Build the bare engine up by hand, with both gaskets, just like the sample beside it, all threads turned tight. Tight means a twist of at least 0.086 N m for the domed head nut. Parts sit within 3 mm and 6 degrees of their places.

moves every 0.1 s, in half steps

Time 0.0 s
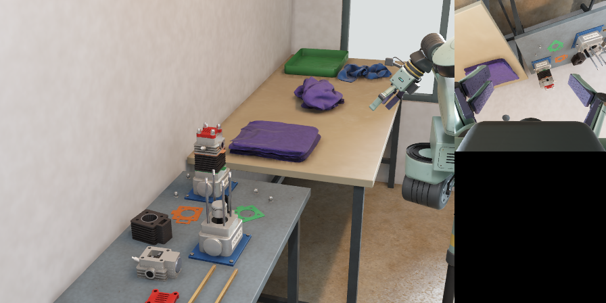C524 R611665692441579516448478417120e688696695

hold
R500494500
R500480500e500480500
R500464500e500464500
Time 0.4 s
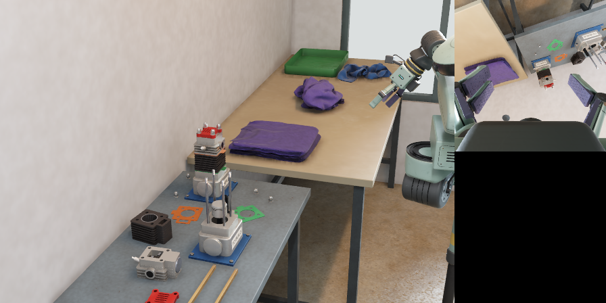C524 R611662692441579516448478417120e688694695

R500452500e500452500
R500450500e500450500
R500456500e500456500
R500470500e502470499
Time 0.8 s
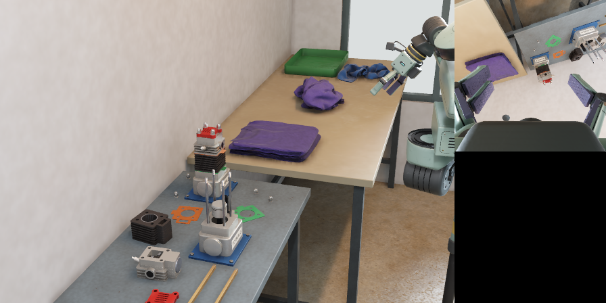C524 R611652692441579516448479417120e687684695

R500486500e502486499
hold
hold
hold
hold
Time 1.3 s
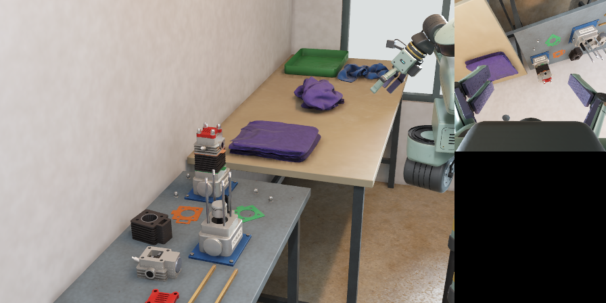C524 R611651692441579516448478417120e688683695

B501500500
B508498500
B520494500
B535490500
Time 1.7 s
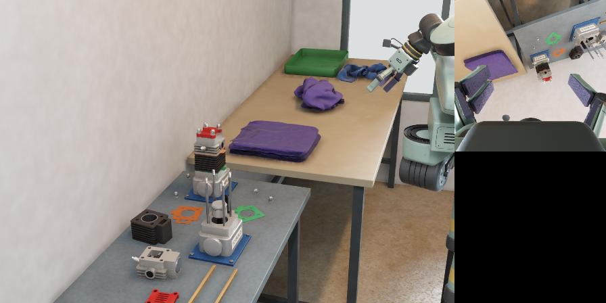C524 R607651695441579516448479417120e685682697

B547487500
B555486499
B558485499
B557485500
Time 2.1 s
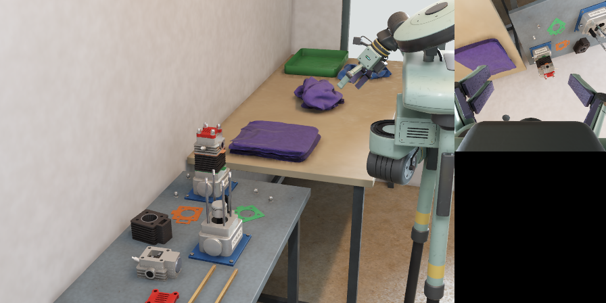C524 R586651707441579516448478417120e665682708

B552486500
B543488500
B531492500
B516496500
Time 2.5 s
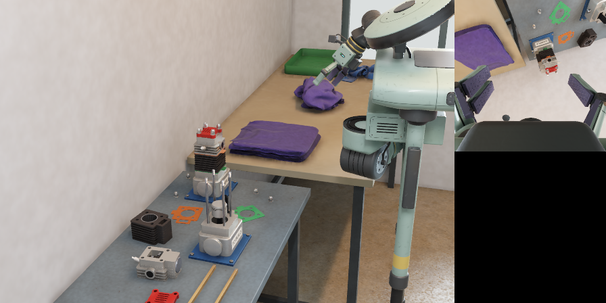C524 R570651715441579516448478417120e648682717

hold
hold
hold
hold
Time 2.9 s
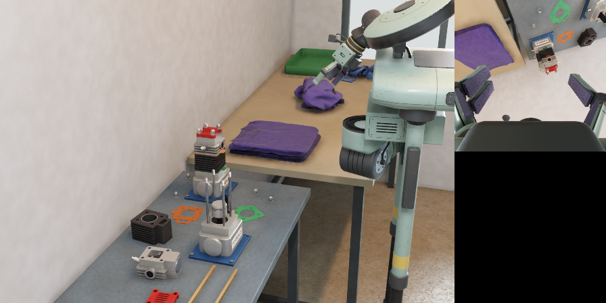C524 R571651715441579516448478417120e647682718

hold
hold
hold
R493508499499502498500e507498495
R483518496499502498460e511498491
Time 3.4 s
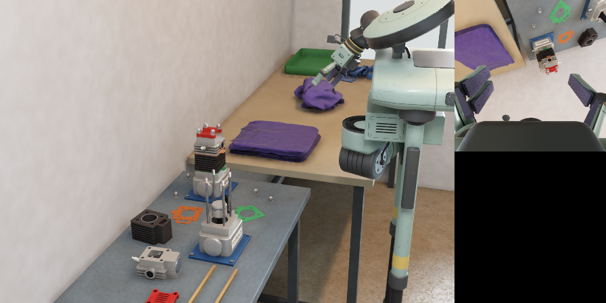C524 R570652715442580517447479418120e648682717

R470532491496504495460e505498496
R459546489493508494460e505498496
R446566486492510492460e502504499
R438578483492512491460e497502503
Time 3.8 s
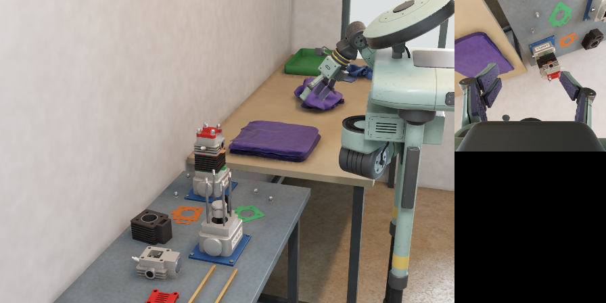C524 R560664713447583516441478422094e649682716

R436584482492512491460e494492502
R436584484493512490460e500482500
R436588484493514490460e499470498
R436586484492514491460e489466505
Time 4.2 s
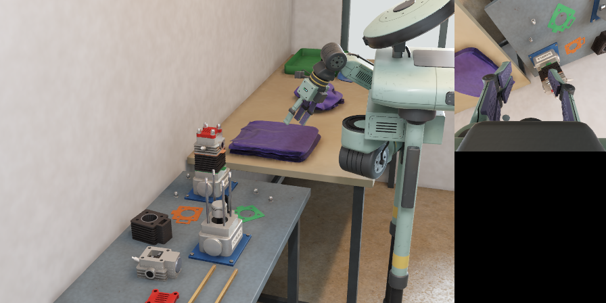C524 R547682709455588516432479430057e648678717

R436586484492514491462e469474520
R436586482494514492500e452478529
R436590482494514492500e442482533
R436588484493514490500e431480536
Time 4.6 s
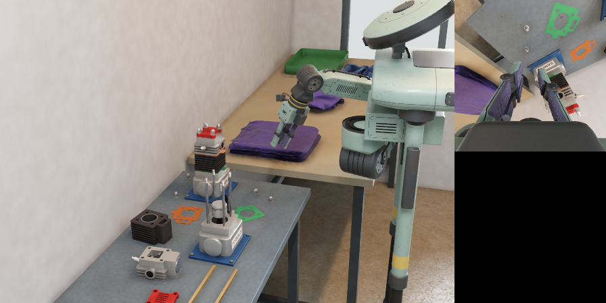C524 R533700706464592515424480438024e639673722

R436588484493514490500e423482538
R436588484496514491500e415486536
R438588483496514491500e410492534
R441582484496514491500e409498530
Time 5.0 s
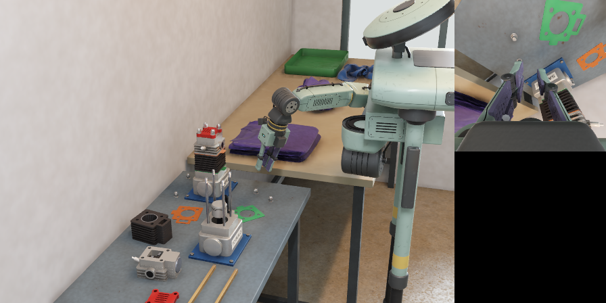C524 R520719702473595515417484446024e621670730

R447574488497512493500e416504523
R456564488498512494500
R471542493498508496500
R481526495499504498500
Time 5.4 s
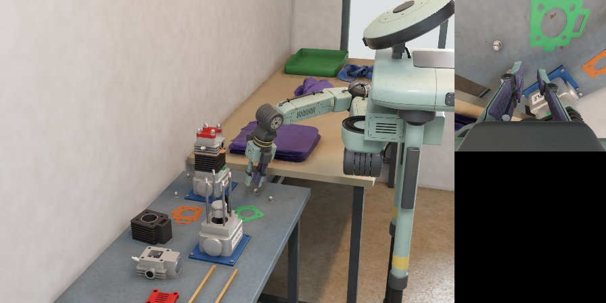C524 R512731700478596515413487453024e606671734

R490512498499502498500
hold
hold
hold
hold
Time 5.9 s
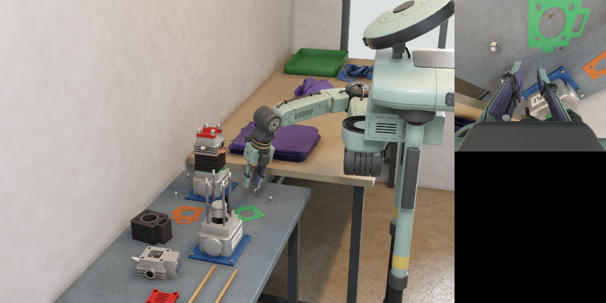C524 R512732700479597515412488453024e604672734

R498504501499500498500
R500508500498500494500
R499516498496500486500
R498524496496500480500
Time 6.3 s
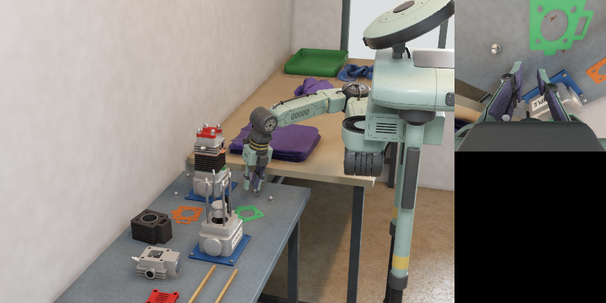C524 R511734700485598513412493453024e601672735

R498532496493500475500
R498536496492502471500
R497532497493502473500
R498526496495500478500e456498499
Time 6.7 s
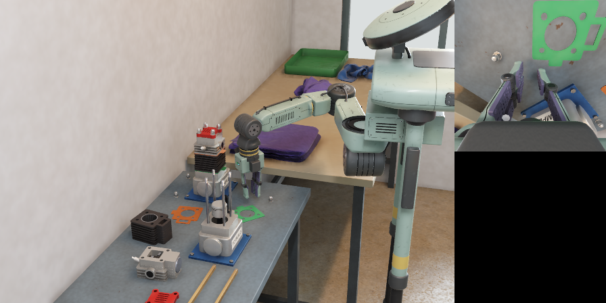C524 R511741699504600507411507454024e590673735

R499518498496500485500
R500512500498500490500
R500506500
hold
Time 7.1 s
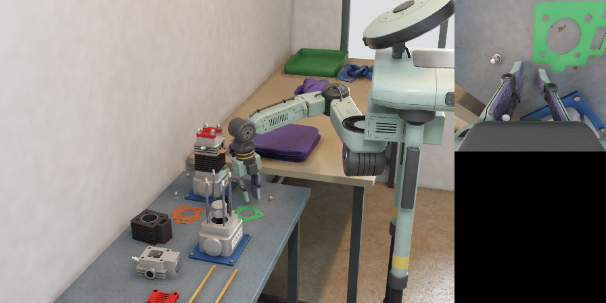C524 R511743699511599506412512454024e585673735

hold
hold
R500510500
R500518500
R500520500
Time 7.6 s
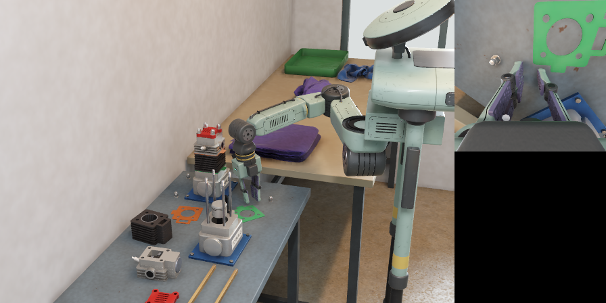C524 R511745699511599506412512454024e585674735

R500516500
R504510494500504500500
R509506490500508500500
R518506481499518498500
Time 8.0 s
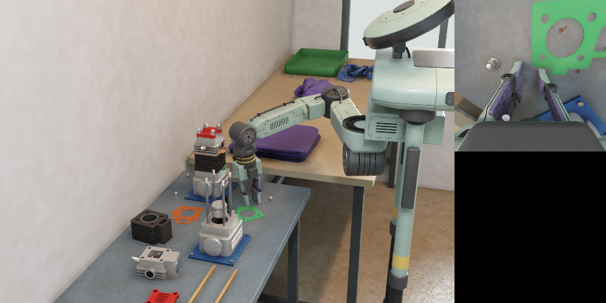C524 R511747698510599506411511457024e585675736

R527506471499528498500
R530504463499536498500
R532504458499544498500e506494499
R530504452499548498500e504492500
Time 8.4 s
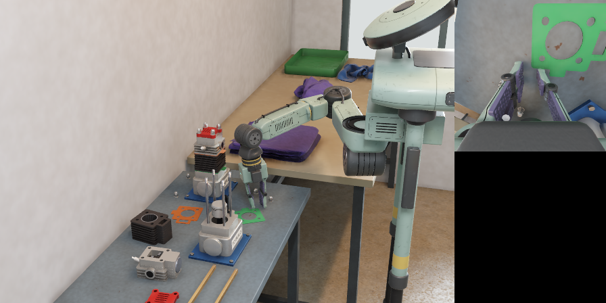C524 R517747691511599502403512480023e587675736

R527504451499548498500e500496500
R522504449499546498500e494500501
R517504449499546498500e486498497
R514504451499544498500
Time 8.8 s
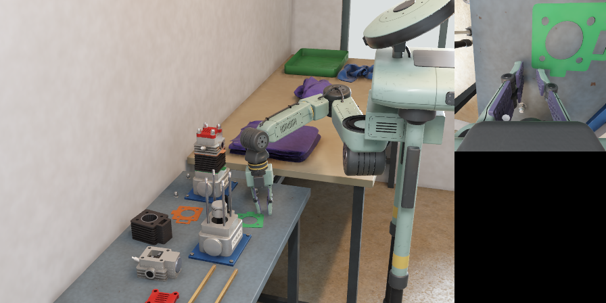C524 R522747681512599498402512513023e586674735

R509504459500538500500
R507504471500526500500
R505504481499518498500
R500500489
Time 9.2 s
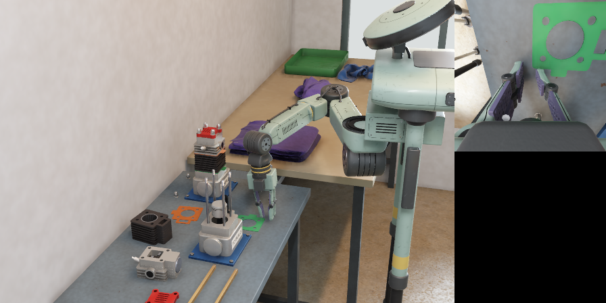C524 R523747674511599496406512533023e584674735

R494496496
R481490497
R466484493
R445482489
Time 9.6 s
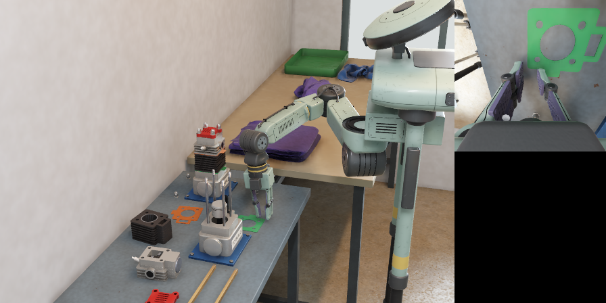C524 R519745673512599496407512534024e580673735

R428484485e428494485
R425492482e428494483
R430498484e433498481
R449502487
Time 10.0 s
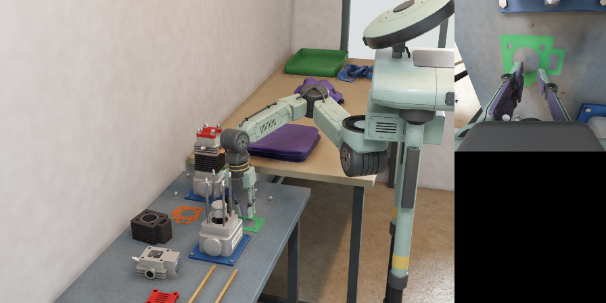C524 R504743670512599496407513534024e565673731

R468502492
R486502497
hold
hold
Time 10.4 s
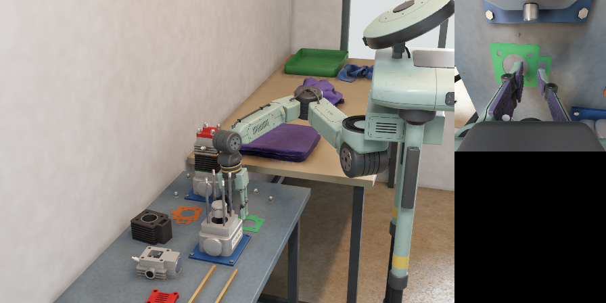C524 R500743669512599496407513534024e561673730

hold
hold
R499510498500502500500
R498518496
R498520496500502500500
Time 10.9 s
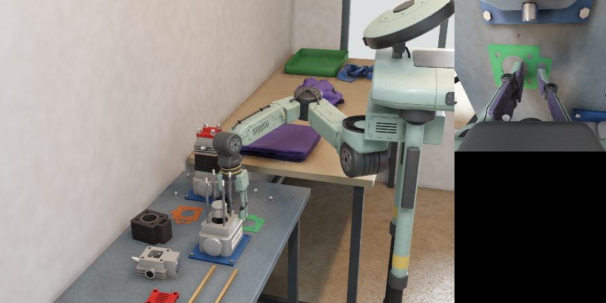C524 R500745669512599496407513535024e561674730

R497516499
R502510506500506500500
R507506512500514500500
R515506524500528500500e533494510
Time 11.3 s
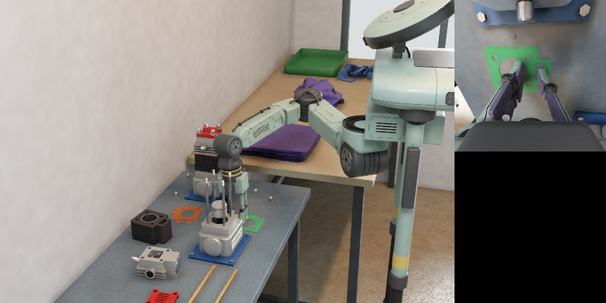C524 R500747669511599495409512539024e562675731

R521506534500542500500
R530506539499558498500
R536506539499568498500
R536506533499568498500e566490513
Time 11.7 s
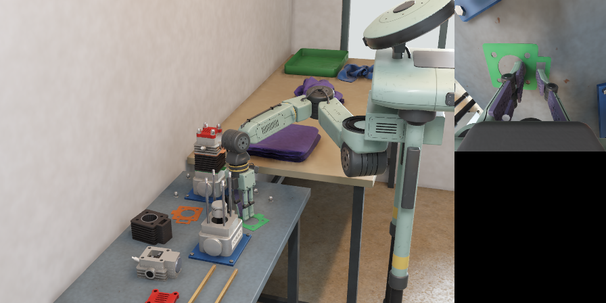C524 R506747677508599491430512571023e574674734

R533504527499558498500
R527504517499542498500
R520504511499528498500
R511500504500514500500
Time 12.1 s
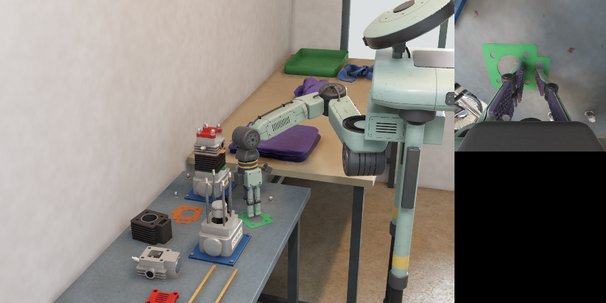C524 R511747681505599489456512589023e584673735

R506496498500506500500
R515490489
R529484481
R548482469e525482498
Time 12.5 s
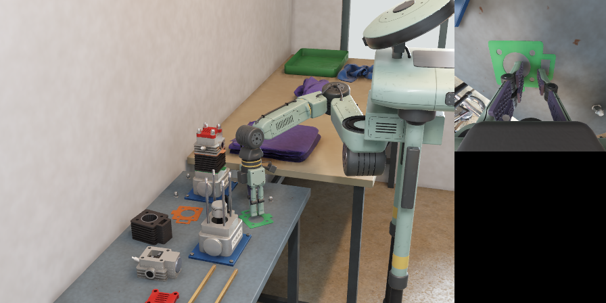C524 R514745679505599489458512590024e586672735

R563484460e531478496
R567490458
R560496463
R545502472
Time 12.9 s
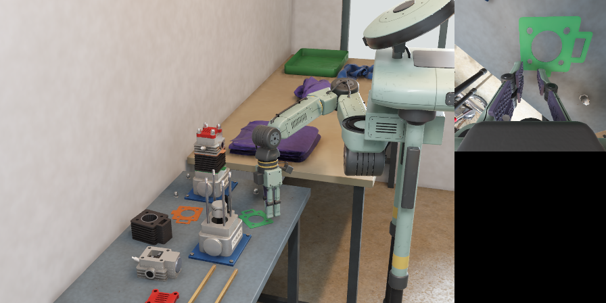C524 R527743670504599489458512590024e593668735

R528504484
R514504492
hold
hold
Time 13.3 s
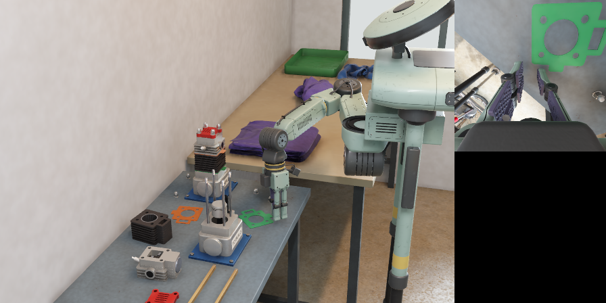C524 R531743668505599489458512590024e595669735

hold
R501508497
R503516497
R503520497
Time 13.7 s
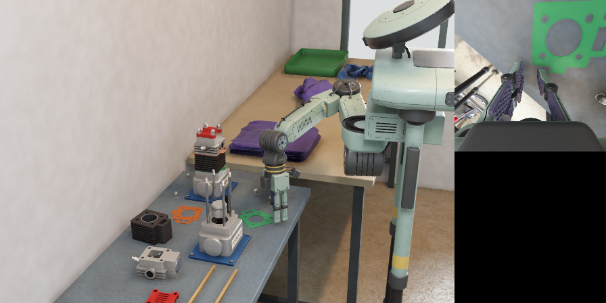C524 R532746668505599489458512590024e594670735

R499516498
R496510495500502500500
R488506492500510500500
R475506482500522500500e464494498
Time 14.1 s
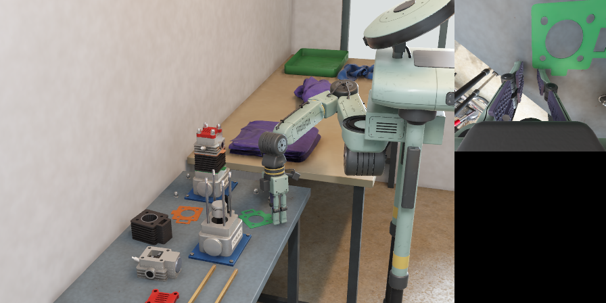C524 R530747667504599489463512592023e592670735

R465506474500532500500e451494497
R457504471500542500500e444496496
R450504469498550501500e440498491
R444504470498554501500e440496491
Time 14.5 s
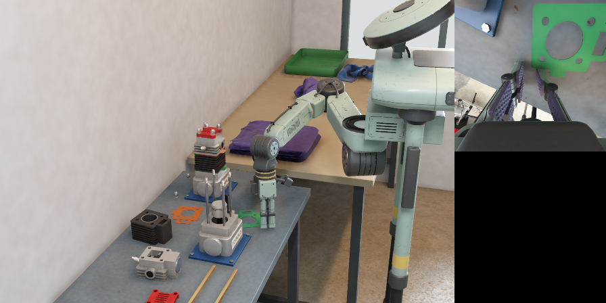C524 R521747660501599489493511599023e581669734

R441504475498556501500e442496488
R445504482498550501500e451498488
R451506486498542501500
R466504493498530501500
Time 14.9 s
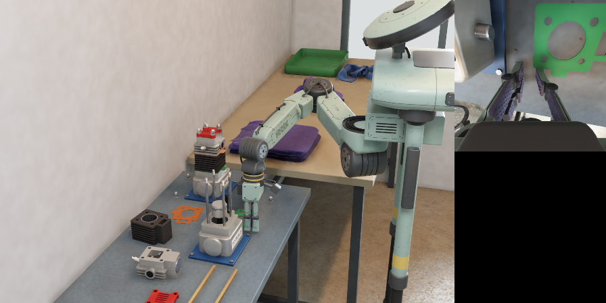C524 R510747657497599489526512596023e570667732

R480504498498520501500
R492500501500508500500
R498498505500496500500
R502492514501480502500
